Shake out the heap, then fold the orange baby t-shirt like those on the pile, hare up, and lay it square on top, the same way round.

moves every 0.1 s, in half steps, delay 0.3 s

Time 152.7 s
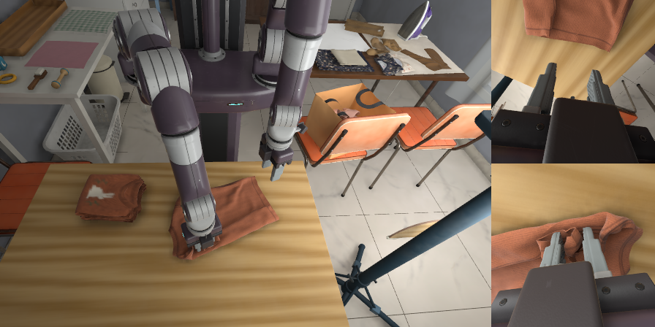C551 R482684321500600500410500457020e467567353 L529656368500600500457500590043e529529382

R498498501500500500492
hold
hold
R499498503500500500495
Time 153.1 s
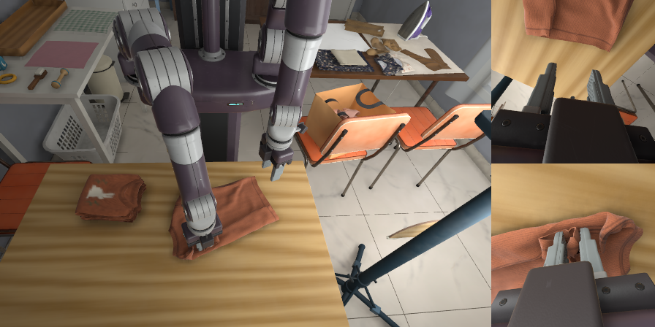C551 R482684321499600500410499457012e467567353 L529656368500600500457500590043e529529382

hold
R499498503500500500495
hold
hold
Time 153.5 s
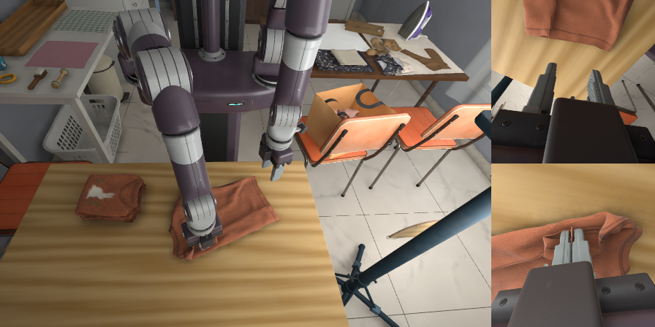C551 R482684321499600500410499457003e467567353 L529656368500600500457500590043e529529382

hold
R497492504494500496500
R496482509487500493500
R495476512487500493500
R494474514487500493500
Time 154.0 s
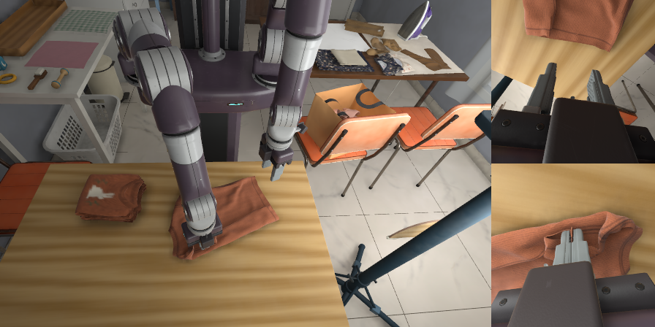C551 R482683322501600497410500457003e467566354 L529656368500600500457500590043e529529382

R494478514486500494500
R495482516486500494500
R494486519485500492500
R492490520485500492500
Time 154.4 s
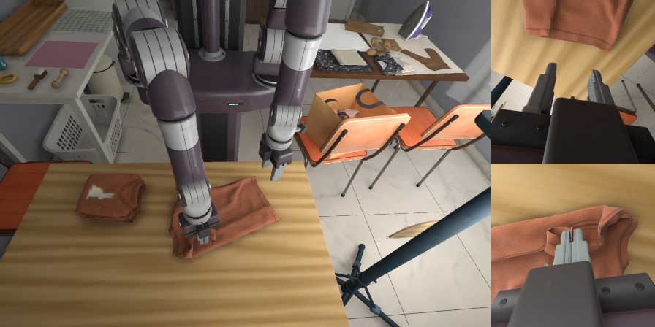C551 R481679324505599488410500457003e466559356 L529656368500600500457500590043e529529382

R489492523485500492500
R491494527483500493500
R493496526482500491500
R492498524484500490500
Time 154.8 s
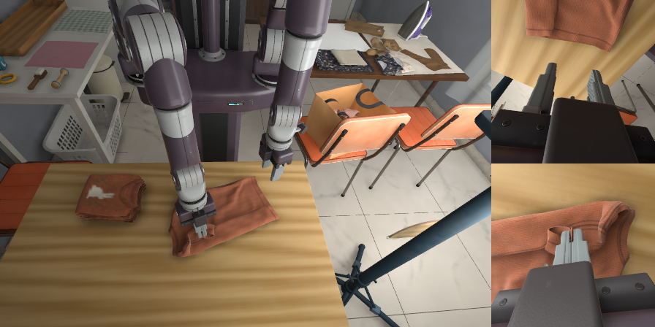C551 R480677328511597477410500457003e465555359 L529656368500600500457500590043e529530382

R492502524485500492500
R491506522485500492500
R493510522487500491500
R493514522487500493500
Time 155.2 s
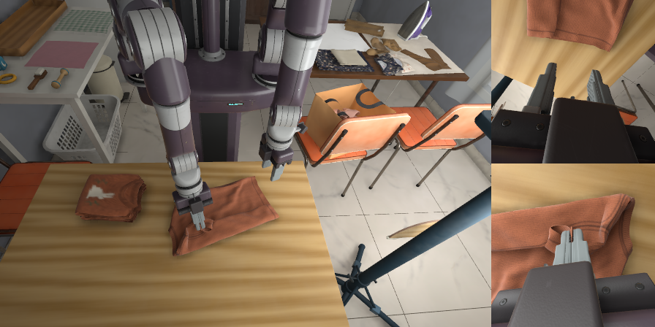C551 R478677333517592465410500457003e465556361 L529656368500600500457500590043e529530382

R494516519486500494500
R496512513486500494500
R497506508491500496500
R500502504496500497500
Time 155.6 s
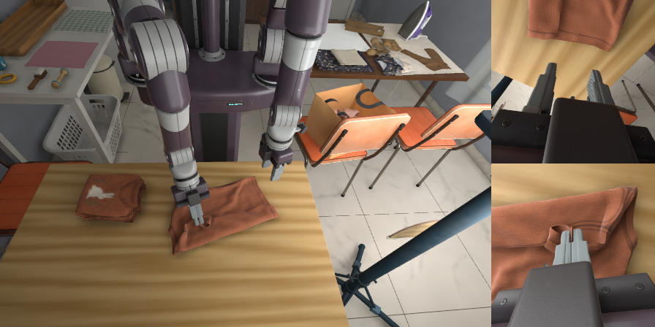C551 R477680337522587456410501457003e466561361 L529656368500600500457500590043e529530382

hold
hold
R503484492503500501500
R505472484506500504500
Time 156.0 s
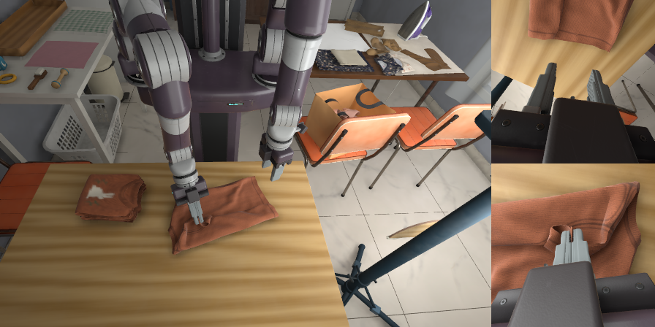C551 R477681338524585453410501457003e466564361 L529656368500600500457500590043e529530382

R509462478509500504500
R511460474509500504500
R512460471509500504500
R512462471509500504500
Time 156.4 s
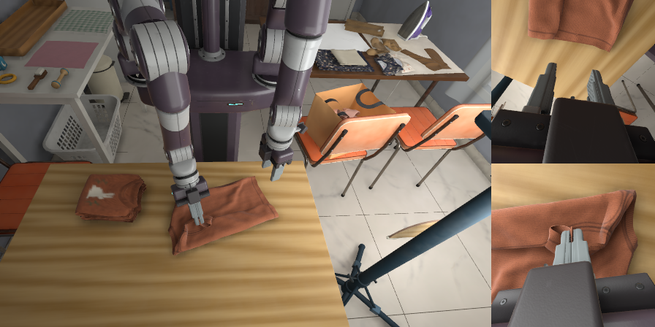C551 R479675334522588457410501457003e465557361 L529656368500600500457500590043e529530382

R513466469506500504500
R515468468505500502500
R515470468504500503500
R516472465504500503500
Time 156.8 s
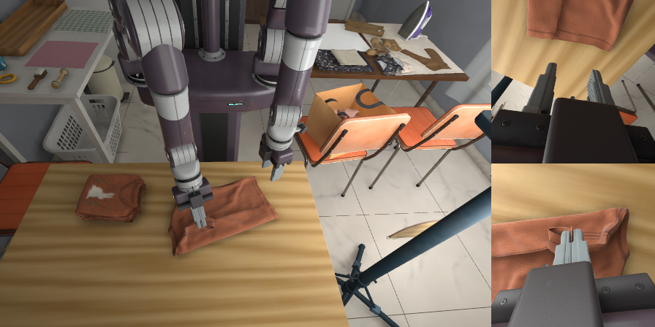C551 R481669328519590461410501457003e464549363 L529656368500600500457500590043e529530382

R514474466504500503500
R513476469504502503500
R511480474503502501500
R508486480503500501500
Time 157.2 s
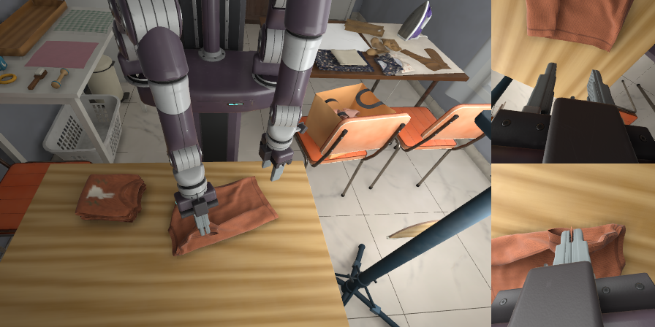C551 R484663321517592464410500457003e463545364 L529656368500600500457500590043e529530382

R505490488
hold
R499498503500500500500
R499498503
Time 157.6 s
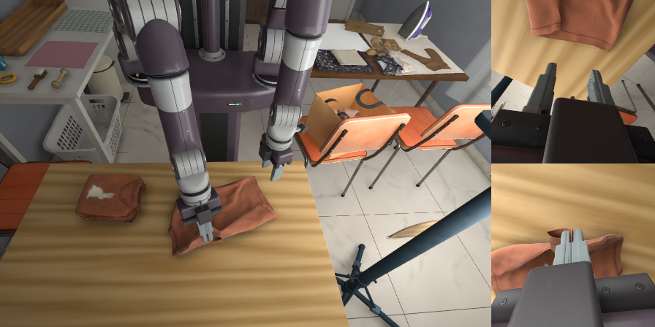C551 R486660316516593466410500457003e463545363 L529656368500600500457500590043e529529382

hold
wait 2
R504504494497500499500
R506510486496500497500
R509516482494500496500
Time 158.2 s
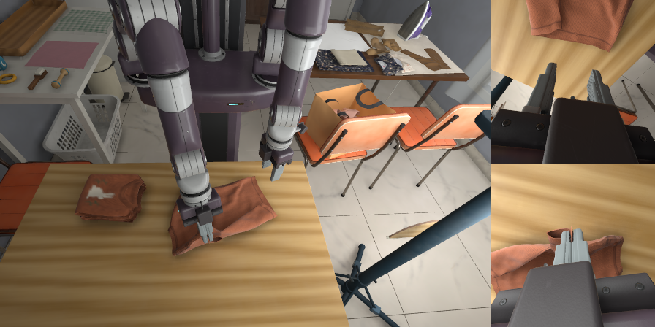C551 R487660316516593466410500457003e463544363 L529656368500600500457500590043e529529382

R509518482494500496500
R508516485494500496500
R506512490494500496500
R500508500491500496500
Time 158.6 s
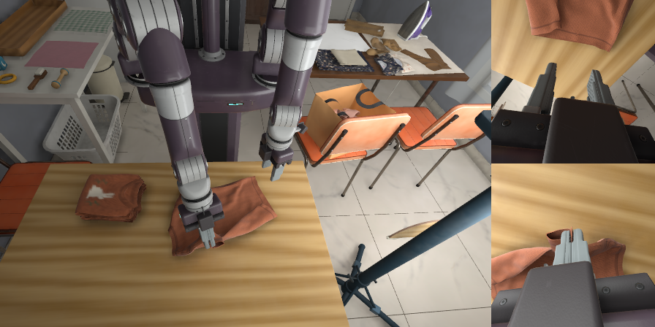C551 R488663312518591463410500457003e464549361 L529656368500600500457500590043e529529382

R495504512491500496500
R489500522490500494500
R488502529490500494500
R486502530491500496500
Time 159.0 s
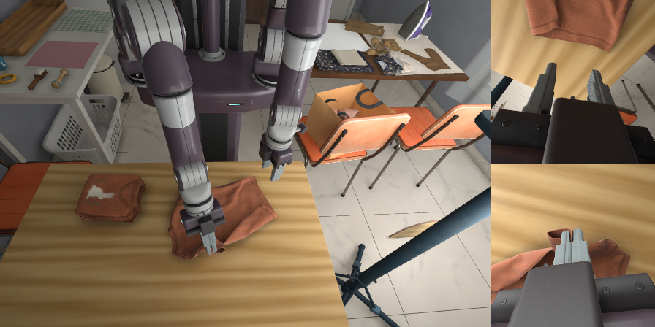C551 R489665311520589458410500457003e465551361 L529656368500600500457500590043e529529382

R486504530491500496500
R486506530491500496500
R487512531488500495500
R487516531488500495500
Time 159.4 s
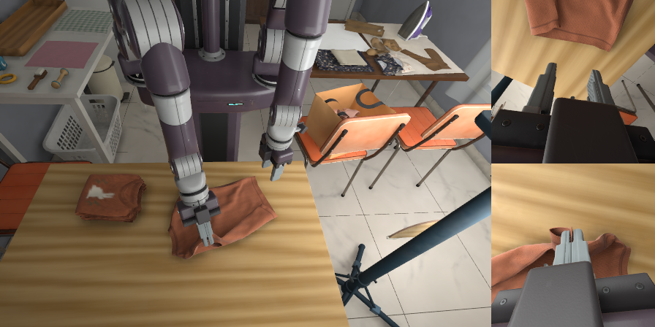C551 R486666317524585452410501457003e464551362 L529656368500600500457500590043e529530382

R486518530491500496500
R487518527491500496500
R489514522491500496500
R493506513494500496500
